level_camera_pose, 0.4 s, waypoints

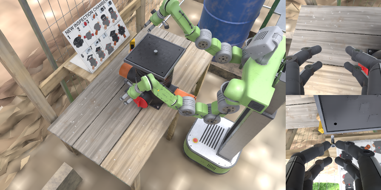R 40 976 1178, -46 84 30, -58 -3 -81, 8, tips 18 -12 146, 18 12 147, -18 10 146, -18 -10 146. L -102 1159 758, -54 82 18, 45 10 89, 45, tips 19 30 147, 18 -31 146, -18 -31 147, -18 31 147. Base. Camera 1474, 0 83 55, 100 0 0
R510744545454584530442497419008t500500500i500500500m500500500r500500500 L474790440446582518545510589045t500500500i500500500m500500500r500500500 B500500500

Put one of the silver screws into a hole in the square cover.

R509751543454584530441497419005t500502499i500498499 L474790440446582518545510589046t500499500i500500501
